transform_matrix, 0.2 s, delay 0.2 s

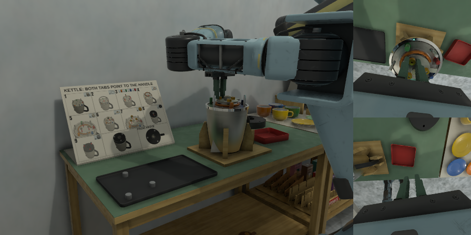R 393 -329 297, -1 0 -100, 1 -100 0, 16. L 480 11 228, -2 1 -100, -23 -97 0, 17. Base. Camera -159 874 395, 69 -68 -23, -70 -71 0
right matrix: 1.000 0.006 -0.012 0.393 0.006 -1.000 0.001 -0.329 -0.012 -0.001 -1.000 0.297; gripper: 0.016
left matrix: 0.973 -0.229 -0.015 0.480 -0.229 -0.973 0.006 0.011 -0.016 -0.002 -1.000 0.228; gripper: 0.017
base: 0.000 0.000 0.000

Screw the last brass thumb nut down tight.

left matrix: 0.951 0.309 -0.017 0.480 0.309 -0.951 -0.002 0.011 -0.017 -0.003 -1.000 0.227; gripper: 0.032
